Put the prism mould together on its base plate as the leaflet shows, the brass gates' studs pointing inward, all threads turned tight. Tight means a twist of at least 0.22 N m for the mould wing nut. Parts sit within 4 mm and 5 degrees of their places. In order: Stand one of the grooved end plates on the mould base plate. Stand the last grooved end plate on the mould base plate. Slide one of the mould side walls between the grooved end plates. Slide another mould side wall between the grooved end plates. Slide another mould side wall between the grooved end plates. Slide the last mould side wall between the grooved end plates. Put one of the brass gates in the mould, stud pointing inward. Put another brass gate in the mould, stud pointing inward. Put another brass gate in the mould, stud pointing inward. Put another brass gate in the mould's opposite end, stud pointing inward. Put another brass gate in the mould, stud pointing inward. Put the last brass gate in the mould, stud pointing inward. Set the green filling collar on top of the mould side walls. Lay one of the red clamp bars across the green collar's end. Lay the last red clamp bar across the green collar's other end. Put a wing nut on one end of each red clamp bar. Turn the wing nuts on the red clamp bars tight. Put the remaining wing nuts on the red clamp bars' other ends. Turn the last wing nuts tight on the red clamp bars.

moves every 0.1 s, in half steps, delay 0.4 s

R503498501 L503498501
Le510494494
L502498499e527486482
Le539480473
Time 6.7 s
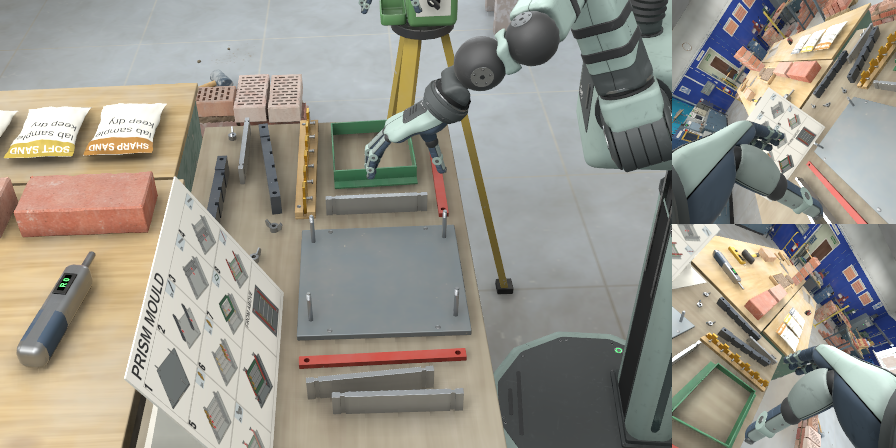C539 R517681629500600500401500513081t513490603i518589604m503590605r489590602e592633668 L517689511501600500599499488081t513510603i518411604m503411605r489410602e581630553

Le542480470
Le540484471
R498510496501498502500t500503501i500497501m500497500r500497500 L500508506501498502500t500497501i500503501m500503500r500503500e526492483
R490532491501492502500t500506501i500494501m500493500r500493500 L497526519501496502500t500494501i500506501m500507500r500507500e503500507
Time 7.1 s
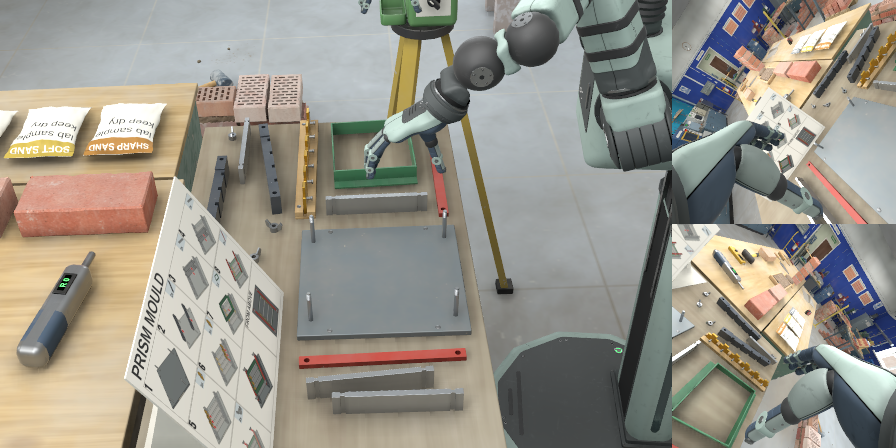C539 R517681630500600500401500513081t513490603i518589604m503590605r489590602e593633668 L517689511501600500599499488081t513510603i518411604m503411605r489410602e584628552

R479558487500486504500t500509501i500491501m500490500r500491500 L491548532500492500500t500491501i500509501m500510500r500510500
R469578482499482507500t500511500i500490500m500489500r500490500 L487566547500488500500t500489500i500510500m500511500r500510500
R465588478499480509500t500511500i500490500m500489500r500490500 L486576555500486500500t500489500i500510500m500511500r500510500
R463592474500478511500t500511500i500490500m500489500r500489500 L489580557500486500500t500489500i500510500m500511500r500511500
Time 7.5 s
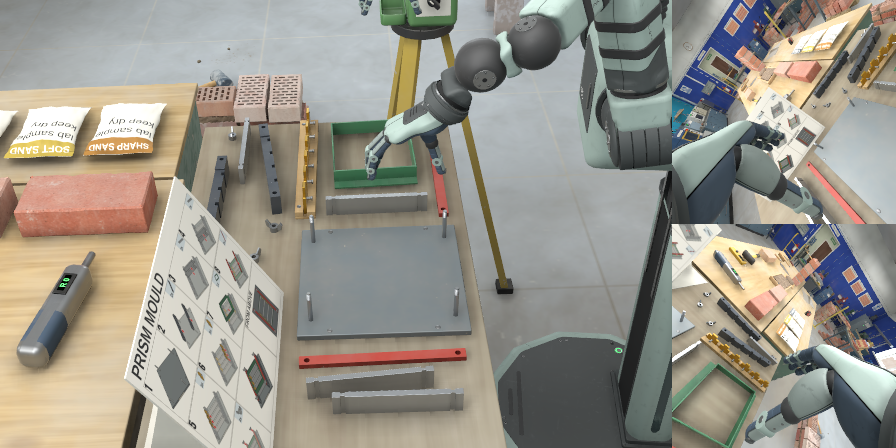C539 R516683629499600501401499512081t513491604i518587605m503588605r489588602e592634668 L517690512501600501599500489081t513509604i518413605m503412605r490412602e592625546

R465592471500476511500t500511500i500489500m500489500r500489500 L489580557500486500500t500494500i500510500m500510500r500511500e475520540
R462590470497474510500t500511500i500489500m500489500r500489500 L487578559501486502500t500489500i500505500m500502500r500506500e485512521
R459588469497474510500t500503500i500499500m500499500r500494500 L486578562501484502500t500499500i500500499m500501500r500501500e485510511
R457588468498474512500t501516497i500492499m500496499r500495500 L485578564501484502500t500498500i500501500m500503500r500502500e477512507
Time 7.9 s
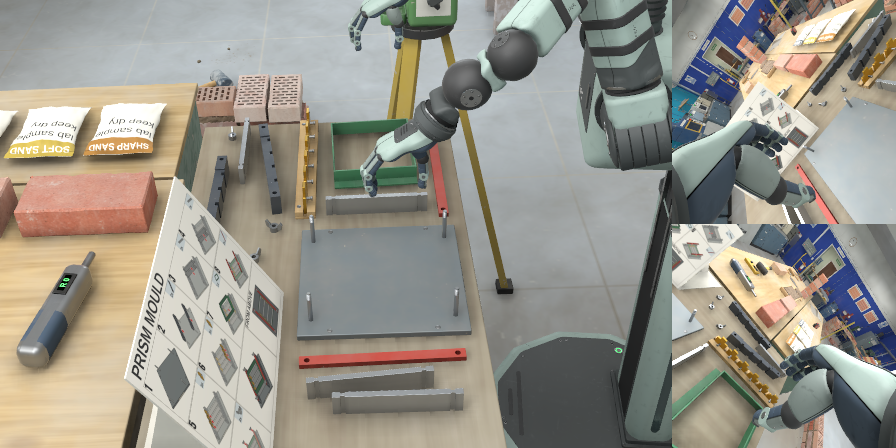C539 R509700624495600500400495498058t513504604i518574605m503575605r490575602e585639671 L514705522501600501600499497058t513496605i518426605m503426605r490425602e588628554

R454588467498472512500t500499500i500497500m500498500r500498500 L485576569500484500500t500492499i500506500e469516508
R452584468496470512500t500501500i500495500m500495500r500497500 L485572569502482499500t502476494i500515498m500507498r500502500e463520511
R451580466495470513500t500504500i500496500m500498500 L484568571502482499500t499500500i500501500m500501500e459524510
R451574464495470513500t502522494i500488497m500495498 L485562573501482502500t499507501e456528509
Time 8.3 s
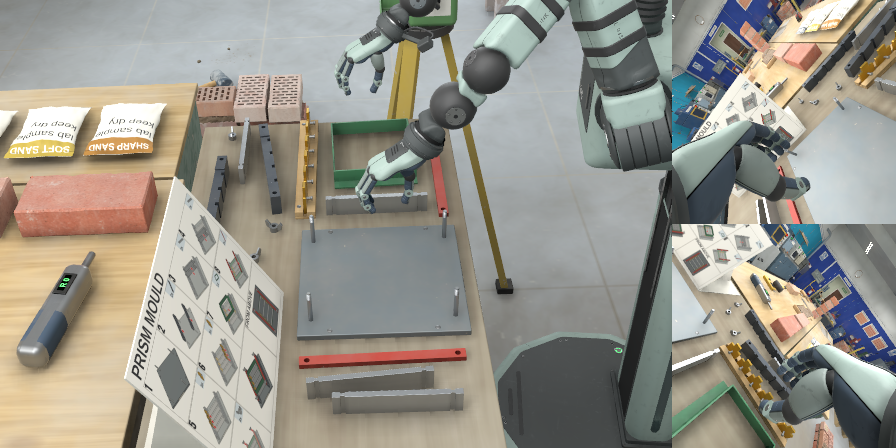C539 R500719618488599498403488480039t513514605i518565606m503565605r490564602e574649672 L511722534501600501600499509045t513488605i518432605m503431605r490432602e584631560

R454560467494472511500t500501500i500501500m500499500 L486550566501482502500e460528508
R463540472496476510500t499494501 L489534552500486500500e468524507
R476522479497482508500i500506501 L494520537500490500500e476518505
R492508490
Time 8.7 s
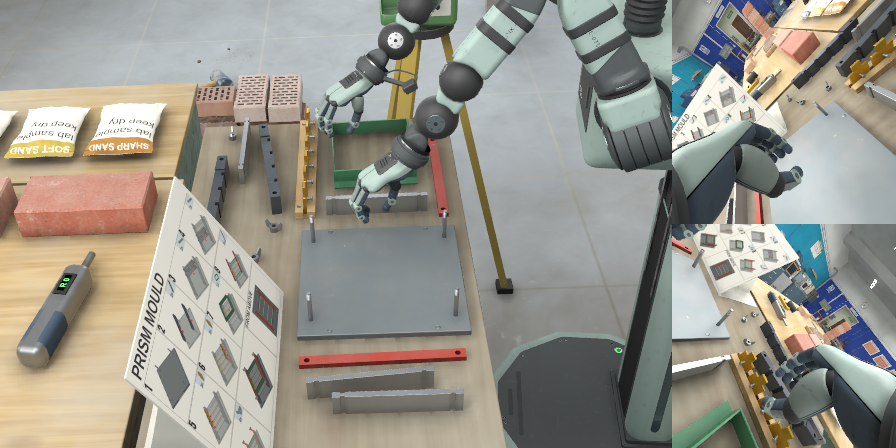C539 R489738611481598492411479460027t513520604i518559605m503561605r490561602e563663672 L507738549501600501598499521028t513478603i518439605m503436605r490434602e576635562

R499500498 L503500503
hold
hold
hold
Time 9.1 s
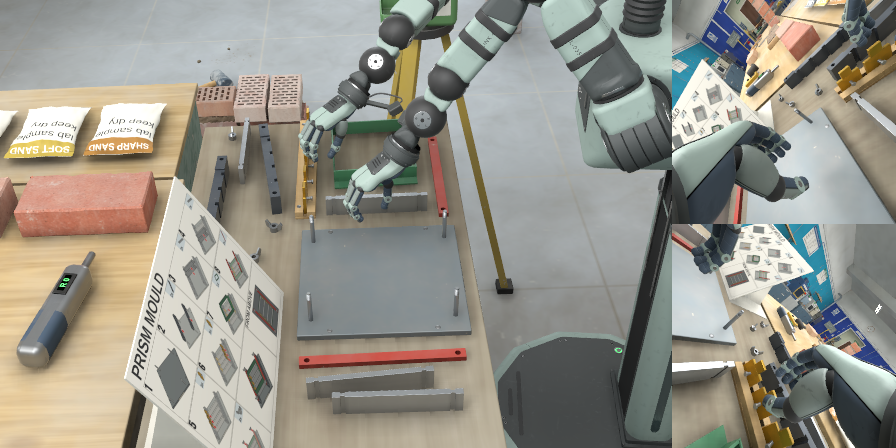C539 R481746605477596486419473447028t512520604i518560605m503560605r490561602e558673669 L504744559501600501595499530039t512486604i518435605m503435605r490434602e570639564

hold
R504498498 L501498497
hold
hold
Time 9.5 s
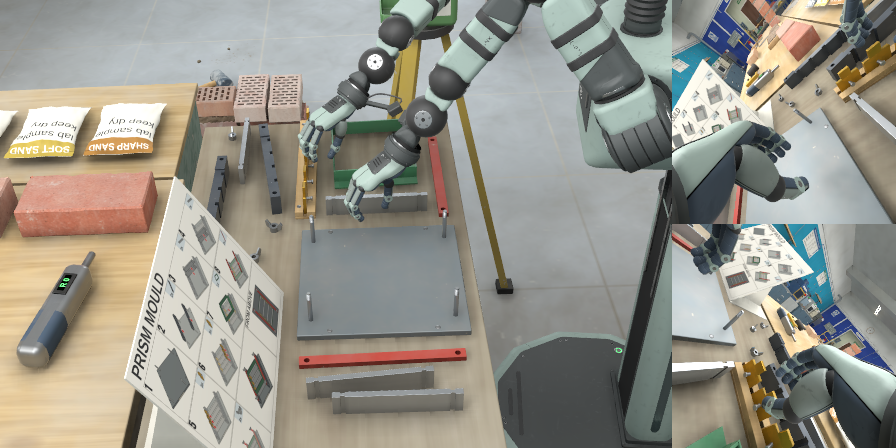C539 R481746605477596486419473447029t512519604i518560605m503560605r490561602e557674669 L505744559500600500595500530039t512486604i518435605m503435605r490434602e570639564

hold
hold
Le491500484
Le485498467
Le482498462
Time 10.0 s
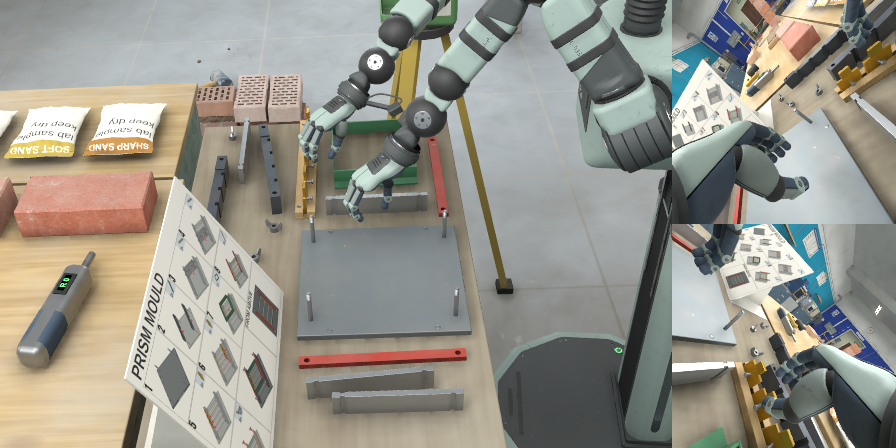C539 R481746605477596486419473447029t512519604i518560605m503560605r490561602e557674669 L504744559500600500595499530039t512486604i518435605m503435605r490434602e570639564

hold
hold
hold
hold
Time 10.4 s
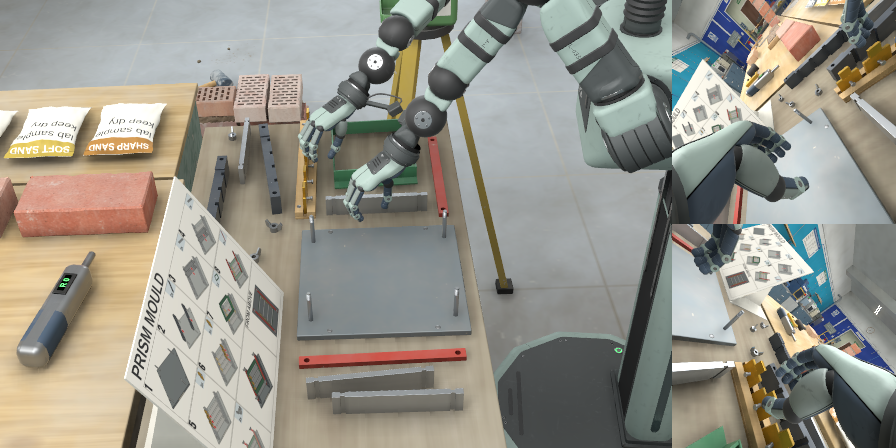C539 R481746605477596486419473448029t512519604i518560605m503560605r490561602e558674669 L504744559500600501595499530039t512486604i518435605m503435605r490434602e569639560

B504501496
B512503488
B522506478
B532508469
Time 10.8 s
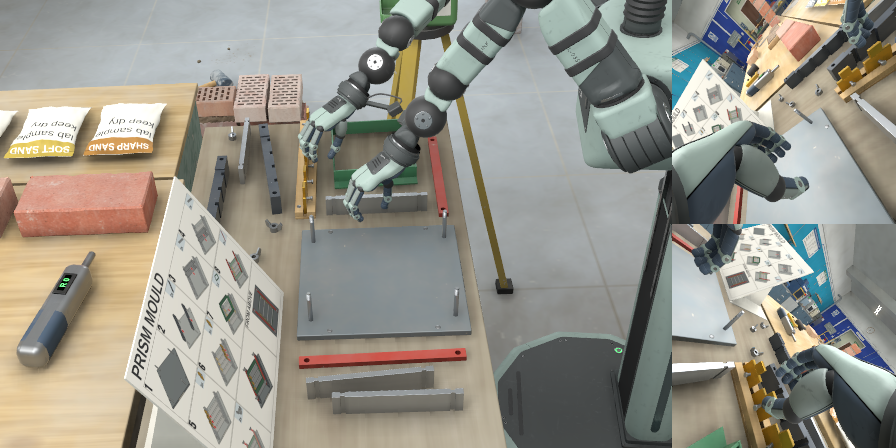C539 R481746605477596486419473448029t512519604i518560605m503560605r490561602e558674669 L504744559500600501595499530039t512486604i518435605m503435605r490434602e568639558

B541509461
B547510456
B549511453
B547511453
